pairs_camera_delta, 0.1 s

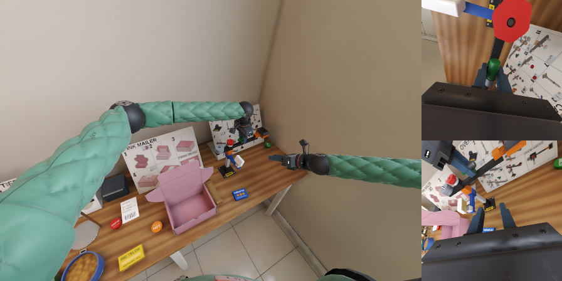R 326 86 792, -58 -5 82, 82 -4 57, 34. L 185 -4 889, 12 67 73, -47 -61 64, 21. Base. Camera 864, 0 -72 -69

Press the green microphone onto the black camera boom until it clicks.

R: position x=+0 y=+0 z=+0 | L: position x=+0 y=+0 z=+0 rotation rx=+0.0 ry=+0.0 rz=+0.0 grip=+17 | base forward=+0 left=+0 turn_left=+0.0
